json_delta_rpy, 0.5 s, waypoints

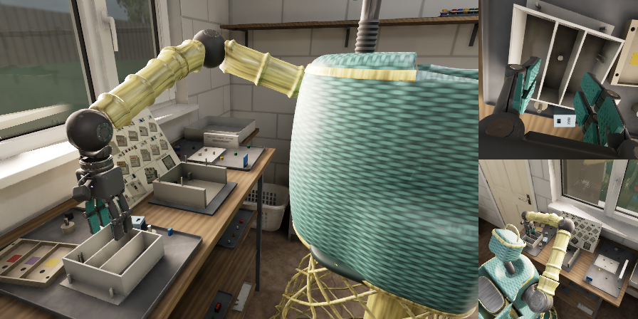R 483 430 1017, 0 -1 -100, 98 19 0, 58. Base. Camera -57 735 1397, 48 -79 -37, -85 -52 -1

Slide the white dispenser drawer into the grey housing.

{"arm": {"position": {"x": 0.3, "y": 1.4, "z": -59.4}, "rotation": {"roll": 0.4, "pitch": 0.0, "yaw": 0.4}}}
